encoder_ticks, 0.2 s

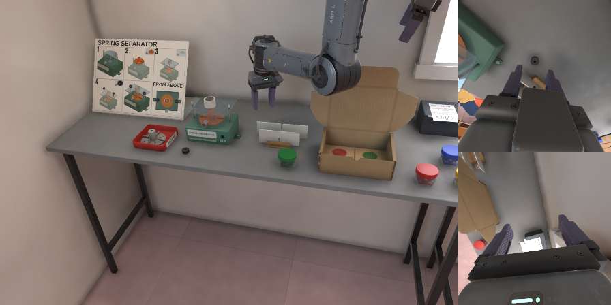R joints -10 12 -38 141 5 -105 150, 304 -56 335, 28 19 -94, 89 -43 18, 94. L joints -7 -1 25 95 -29 -85 15, 376 372 97, 6 2 -100, 17 -99 -1, 50. Torso joints 620. Base. Camera -763 559 697, 82 -4 -57, -9 -99 -7
1932,2182,1619,3648,2102,848,3751,94,1973,2042,2327,3133,1715,1081,2216,50,620,0,0,2048

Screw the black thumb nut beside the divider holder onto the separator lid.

1932,2181,1619,3647,2102,848,3751,94,1989,2070,2304,3054,1717,1111,2202,50,620,0,0,2048
